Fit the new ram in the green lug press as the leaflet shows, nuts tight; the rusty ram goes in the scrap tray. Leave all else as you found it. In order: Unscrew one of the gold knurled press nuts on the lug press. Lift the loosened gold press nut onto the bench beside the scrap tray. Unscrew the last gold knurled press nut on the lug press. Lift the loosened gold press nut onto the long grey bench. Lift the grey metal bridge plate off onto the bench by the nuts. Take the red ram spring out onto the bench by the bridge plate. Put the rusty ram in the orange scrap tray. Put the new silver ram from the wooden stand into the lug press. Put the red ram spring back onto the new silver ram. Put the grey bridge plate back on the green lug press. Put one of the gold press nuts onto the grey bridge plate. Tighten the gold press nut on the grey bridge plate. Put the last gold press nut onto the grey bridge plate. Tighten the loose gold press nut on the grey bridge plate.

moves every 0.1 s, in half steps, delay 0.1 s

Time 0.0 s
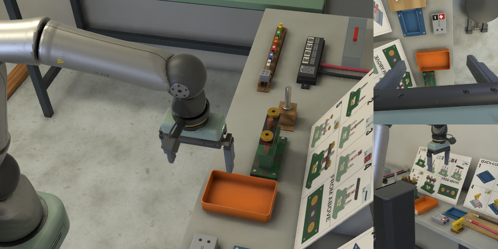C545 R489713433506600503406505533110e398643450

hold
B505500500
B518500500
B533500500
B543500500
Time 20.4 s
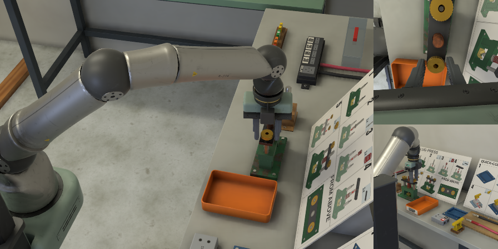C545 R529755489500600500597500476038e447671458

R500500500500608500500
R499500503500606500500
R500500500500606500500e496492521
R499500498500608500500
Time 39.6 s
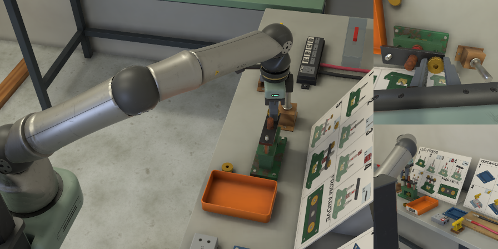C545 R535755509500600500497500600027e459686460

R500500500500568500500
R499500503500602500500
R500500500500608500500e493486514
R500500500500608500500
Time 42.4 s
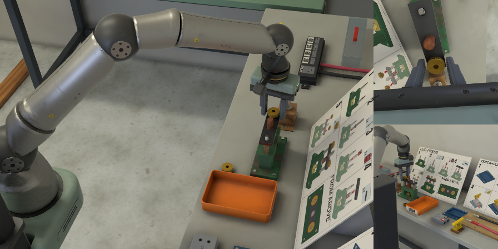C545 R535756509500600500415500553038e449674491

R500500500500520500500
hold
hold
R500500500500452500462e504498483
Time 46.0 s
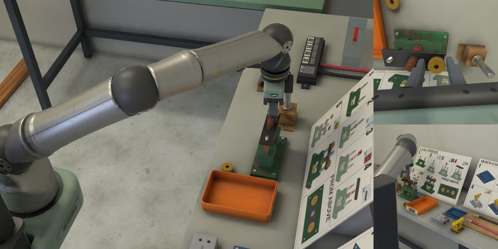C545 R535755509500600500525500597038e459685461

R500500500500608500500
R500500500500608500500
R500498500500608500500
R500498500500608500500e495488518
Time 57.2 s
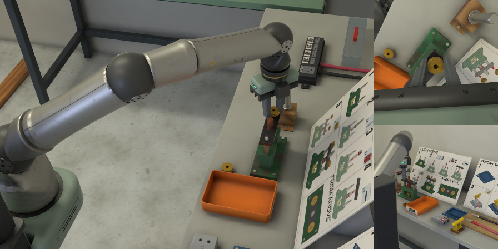C545 R535755509500600500585500552027e457681465

R501500497498392501500
R501500497498392501500
R501500497500392500500e509520481
R501500497500408500511
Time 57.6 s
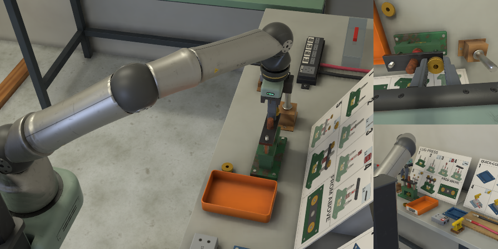C545 R535755509500600500518500598027e459685461

R502500499500486500500
R500500500500566500500
R499500503500600500500
R500500500500608500500e494486516
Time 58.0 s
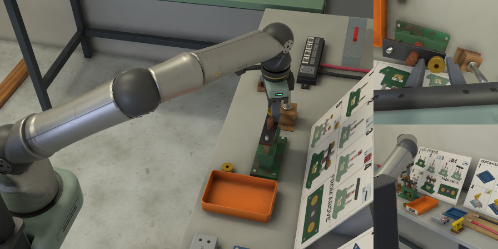C545 R535755509500600500505500600038e459686460

R500500500500608500500
R500500500500608500500
R498500501500608500500
R500500500500608500500e494488516
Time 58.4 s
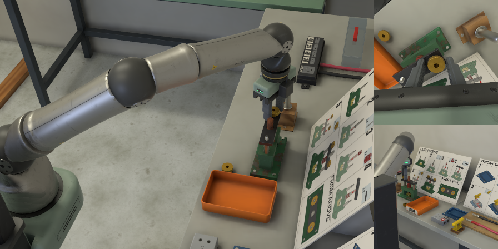C545 R535755509500600500577500563038e457682464

R500498500500608500500
R500500500500608500500
R500500500500608500500
R500500500500608500500
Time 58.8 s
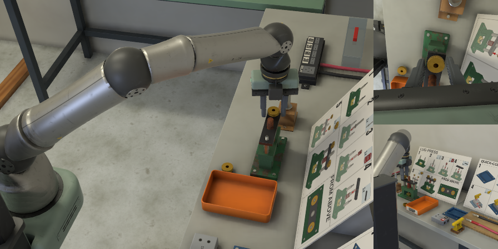C545 R535755509500600500599500485038e455679469

R500500500500608500500e495492518
R500500500500608500500
R500500500500606500500
R501500502500606500500
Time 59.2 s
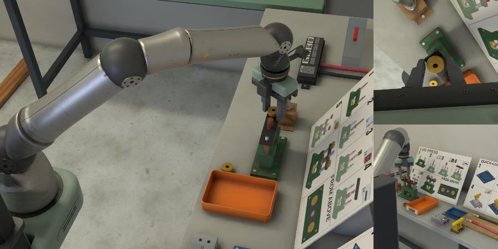C545 R535755509500600500555500416038e454677473

R500500500500608500500
R500500500500608500500e495494518
R498500501500608500500
R499500498500608500500
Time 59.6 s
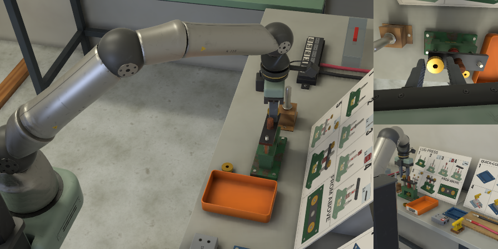C545 R535755509500600500475500403038e452675479

R500500500500606500500
R501498502500608500500
R500500500500608500500e495496518
R500500500499606498500
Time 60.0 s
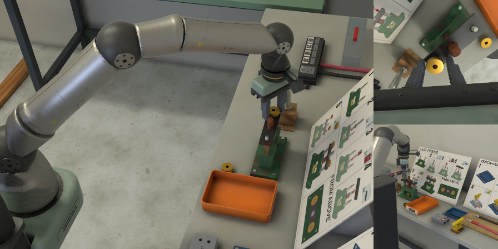C545 R535755509500600500411500454038e451674484

R501500497499608498500
R501500502500600500500
R500500500500560500500
R499500498500520500500
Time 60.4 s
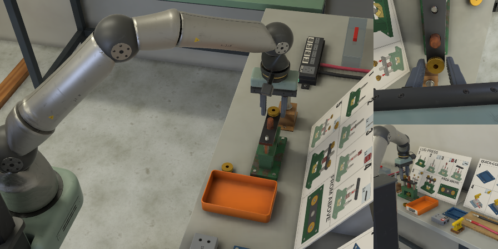C545 R535755509500600500405500532038e450674489

hold
hold
R500502500500452500462
R500500500500406500500e507502475
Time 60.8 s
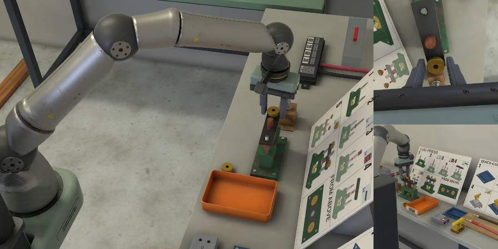C545 R535755509500600500409500541038e449673490

R500500500500394500500
R500500500500394500500
R498500501500392500500
R498500501500390500500
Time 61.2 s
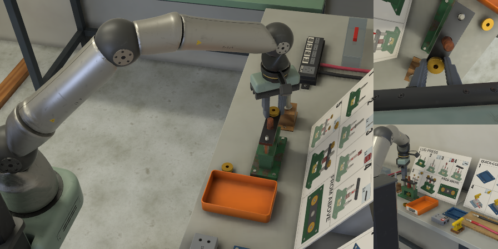C545 R535755509500600500406500466029e451674485

R498500501500392500500e508504473
R498500501501392502500
R497500499499392503500
R497500499500392500500
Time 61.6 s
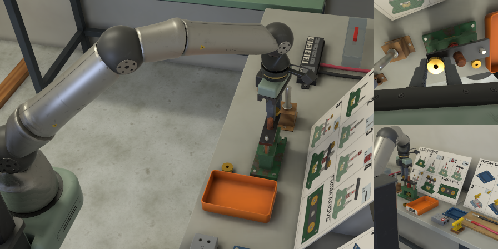C545 R535755509500600500463500407029e452675479

R497500499500392500500e508508473
R497500499498392501500
R497500499498394501500
R497500497498394501500
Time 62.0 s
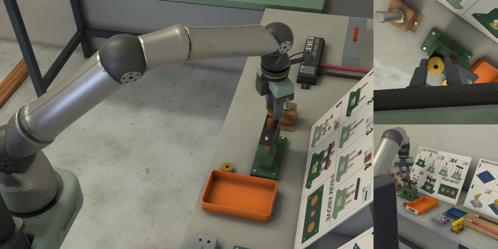C545 R535754509501600500544500410029e454676474

R497500497498392501500
R498500496498392501500e510514474
R498500496498392501500
R498500496500392500500
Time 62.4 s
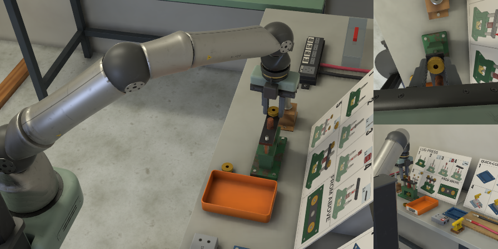C545 R535754509500600500596500472029e455679469

R498500496500392500500
R498500496498392501500
R500500496498394501500e510520478
R501500497500394500500
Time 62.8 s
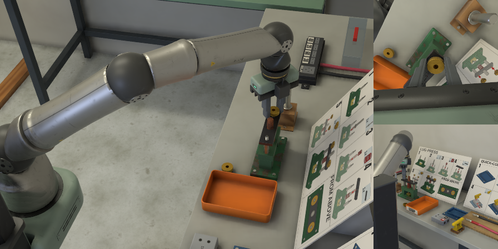C545 R535754509500600500585500553029e457681465

R501500497500392500500
R501500497500392500500
R501500497500394500500
R502500499500400500500e508518483
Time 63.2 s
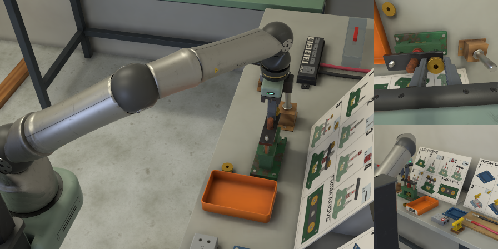C545 R535754509500600500518500598029e459685461

R500496500500438500500
R500494500500480500500
R500494500
hold
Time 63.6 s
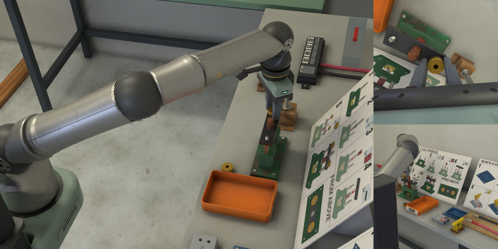C545 R535754509500600500470500595029e460688459

hold
R499476503500504500500
R494458507500512500500
R479470522500540500500
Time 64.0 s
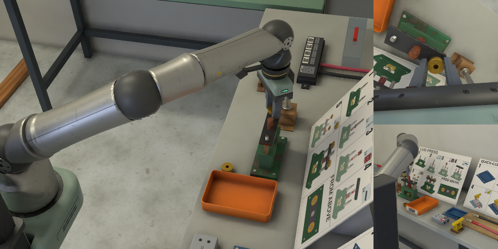C545 R535751509500600500472500596029e460687459

R466492537500568500500
R458504544500584500500e481470517
R456512545500590500500e483472521
R462522543500592500500e484474524
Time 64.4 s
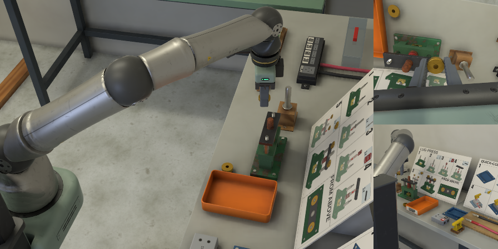C545 R528748516500600500517500599029e456680463

R466530537500592500500e485478526
R472540532500592500500e490486526
R477550527500592500500
R481560521500592500500
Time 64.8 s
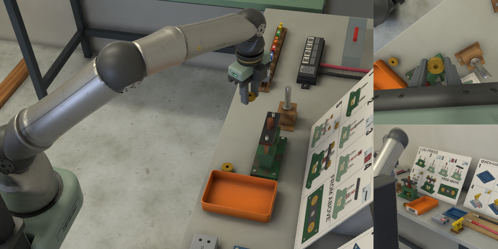C545 R520755525500600500577500563029e453675469

R482568519500588500500
R488580514500568500500
R493586509500544500500
R495574504500520500500e520526507
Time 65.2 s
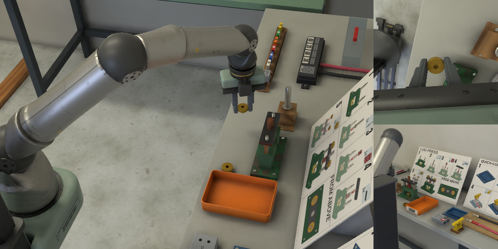C545 R517770529500600500600500505029e453676475

R498552501
R500536500
R500526500
R500512500
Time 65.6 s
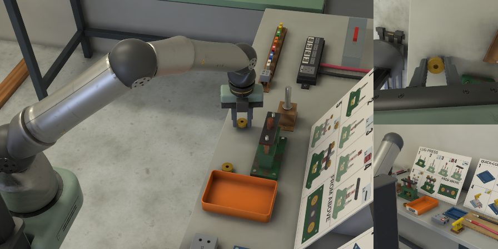C545 R516784529500600500600500496029e457681477

hold
R500502500
hold
R500502500500502500511
hold
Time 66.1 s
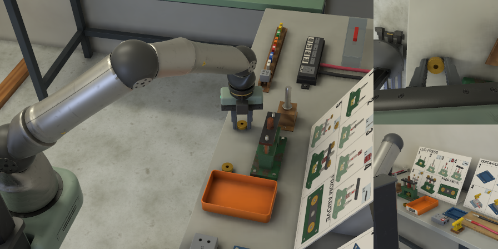C545 R516785529500600500600500496029e458682477

R500502500500500500500
hold
hold
hold
R500474500
